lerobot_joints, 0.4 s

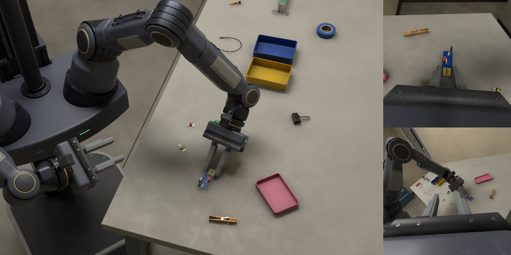R joints 1 36 12 92 57 66 85, 480 38 259, -10 97 -22, 93 1 -38, 37. L joints 3 50 -48 95 75 74 32, 499 299 15, 36 -68 -64, -88 -47 0, 24. Torso joints 508. Camera 1252 -209 1275, -55 33 -77, 53 85 -2
{"right_j1.pos": 1.0, "right_j2.pos": 36.0, "right_j3.pos": 11.8, "right_j4.pos": 91.8, "right_j5.pos": 57.5, "right_j6.pos": 66.2, "right_j7.pos": 85.4, "right_grip.pos": 34, "left_j1.pos": 2.9, "left_j2.pos": 50.3, "left_j3.pos": -48.4, "left_j4.pos": 95.5, "left_j5.pos": 75.3, "left_j6.pos": 74.5, "left_j7.pos": 32.4, "left_grip.pos": 22, "t1.pos": 508.0}

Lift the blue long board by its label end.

{"right_j1.pos": -10.2, "right_j2.pos": 37.4, "right_j3.pos": 10.6, "right_j4.pos": 95.2, "right_j5.pos": 60.5, "right_j6.pos": 45.3, "right_j7.pos": 93.1, "right_grip.pos": 23, "left_j1.pos": 0.9, "left_j2.pos": 46.9, "left_j3.pos": -50.4, "left_j4.pos": 95.8, "left_j5.pos": 72.9, "left_j6.pos": 75.4, "left_j7.pos": 34.9, "left_grip.pos": 1, "t1.pos": 507.7}
